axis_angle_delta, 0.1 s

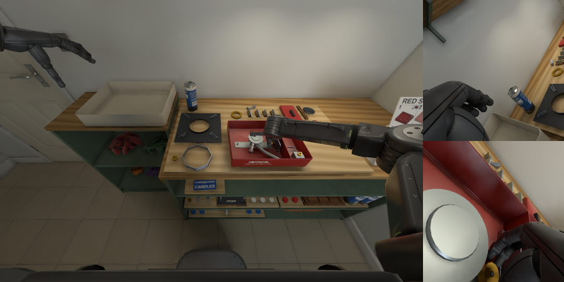R 580 -280 52, -7 -21 -98, 94 -34 0, 34, tips 12 16 105, 20 63 106, 5 63 105, -8 34 55, -18 33 48. L 523 361 407, 26 -16 -95, -81 50 -31, 81, tips 13 10 103, 18 -89 104, 3 -90 105, -11 -90 102, -24 -88 86. Base. Head 0 48. Camera 133 1 563, 67 0 -74, 0 -100 0

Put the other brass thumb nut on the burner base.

right position: 0.0 0.0 0.5; gripper: 3.8; thumb: 0.1 -0.3 0.0; index: 0.0 0.3 0.0; middle: 0.0 0.3 0.0; ring: 0.0 0.0 -0.1; little: 0.0 0.0 0.1
left position: 0.0 0.0 0.0; rotation: 0.52 0.85 -0.01 0.1
base: 0.0 0.0 0.0
